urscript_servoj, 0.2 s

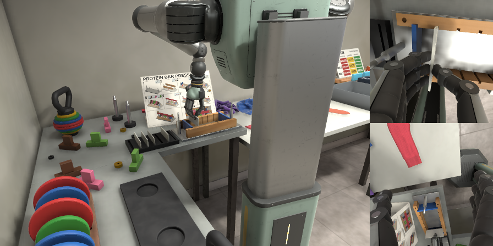R joints 126 55 -130 121 -71 12 -30, 453 -306 261, 1 0 -100, -100 -2 -1, 126, tips 0 -75 145, 23 74 147, 0 74 147, -23 74 147. L joints 96 17 -122 105 -66 -2 -84, 451 106 102, -2 11 -99, 17 -98 -11, 0, tips 0 8 144, 23 -7 146, 0 -7 146, -23 -7 146. Torso joints 904. Base. Camera -644 432 548, 89 -22 -39, -26 -96 -4
servoj([2.1984, 0.9576, -2.2726, 2.1083, -1.2447, 0.2041, -0.5310]) # right
rq_move(0) # right
set_thumb([0.000, -0.075, 0.145]) # right
set_index([0.023, 0.074, 0.147]) # right
set_middle([0.000, 0.074, 0.147]) # right
set_ring([-0.023, 0.074, 0.147]) # right
servoj([1.6701, 0.2972, -2.1268, 1.8295, -1.1475, -0.0291, -1.4707]) # left
rq_move(255) # left
set_thumb([0.000, 0.008, 0.144]) # left
set_index([0.023, -0.007, 0.146]) # left
set_middle([0.000, -0.007, 0.146]) # left
set_ring([-0.023, -0.007, 0.146]) # left
set_torso([0.904])
set_base([0.000, 0.000, 0.0000])

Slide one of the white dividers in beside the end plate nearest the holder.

servoj([1.6489, 0.2918, -2.1366, 1.8131, -1.1356, -0.0448, -1.4793]) # left
set_thumb([0.000, -0.020, 0.126]) # left
set_index([0.023, 0.010, 0.138]) # left
set_middle([0.000, 0.009, 0.138]) # left
set_ring([-0.023, 0.008, 0.138]) # left
set_base([0.000, 0.000, 0.0001])
